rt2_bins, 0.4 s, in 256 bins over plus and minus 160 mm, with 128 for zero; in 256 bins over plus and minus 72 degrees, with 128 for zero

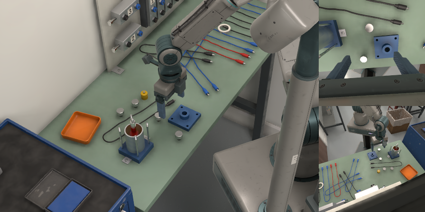R 386 263 113, 0 -1 -100, 58 -81 0, 95. Base. Camera -678 629 1336, 65 -20 -74, -34 -94 -5

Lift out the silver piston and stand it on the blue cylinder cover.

0 108 189 172 128 128 128 34 128 128 128
